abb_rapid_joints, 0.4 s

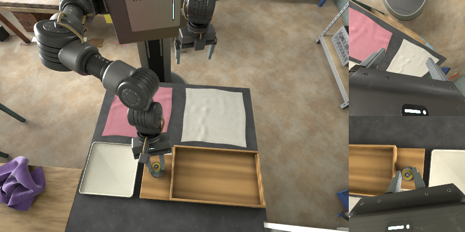R joints 107 7 -109 68 -68 -2 -27, 719 -102 96, 47 -1 -88, -2 -100 0, 30. L joints 131 19 -95 127 -71 35 -158, 373 105 192, 0 0 -100, 0 100 0, 110. Torso joints 583. Camera 859 -79 718, -44 11 -89, 21 98 1
T_ROB_R: MoveAbsJ [107.4,6.9,-109.1,67.5,-67.8,-2.3,-27.0], vmax, fine, tool0;
T_ROB_R: g_MoveTo 30.2;
T_ROB_L: MoveAbsJ [130.7,18.5,-95.4,126.7,-71.3,35.2,-157.7], vmax, fine, tool0;
T_ROB_L: g_MoveTo 110.0;
Set_torso [582.9];

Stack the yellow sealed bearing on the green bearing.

T_ROB_R: MoveAbsJ [106.7,7.0,-109.3,67.7,-67.3,-3.0,-26.9], vmax, fine, tool0;
T_ROB_R: g_MoveTo 0.0;
T_ROB_L: MoveAbsJ [130.7,18.5,-95.4,126.6,-71.3,35.2,-157.7], vmax, fine, tool0;
